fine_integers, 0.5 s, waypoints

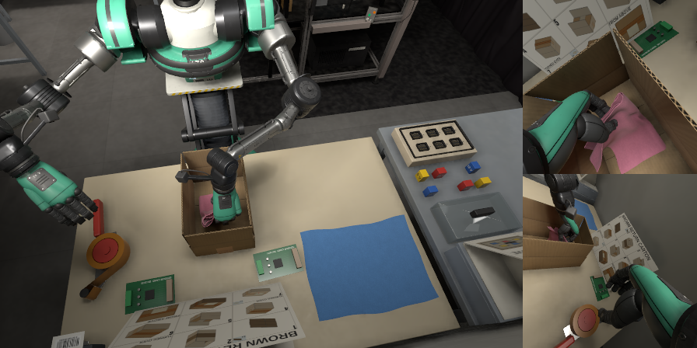R 564 -298 1085, 0 0 -100, 71 70 0, 42, tips 15 19 124, 21 75 125, 4 75 125, -12 75 122, -27 78 110. L 549 2 895, -35 -11 -93, -93 -1 36, 0, tips 20 -46 121, 21 -61 126, 4 -56 125, -13 -50 121, -27 -52 110. Base. Camera 920 65 1711, -50 9 -86, 17 99 0
56392,-29762,108515,12146,28940,42,4151,1496,1863,12422,2113,7488,12515,414,7540,12527,-1247,7540,12163,-2745,7751,10961,54941,193,89483,20016,-19502,-2537,0,2011,-4630,12125,2115,-6142,12649,434,-5613,12525,-1270,-5004,12134,-2739,-5218,10959,0,0,0

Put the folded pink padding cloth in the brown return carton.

56429,-29694,108560,12177,28935,38,4122,1512,1933,12422,2114,7473,12499,417,7577,12528,-1234,7513,12157,-2754,7735,10948,55763,256,88283,20112,-19586,-2375,0,2085,-7447,10477,1954,-3484,11471,465,-4524,11951,-1271,-5090,12135,-2744,-5210,10959,25,-44,0
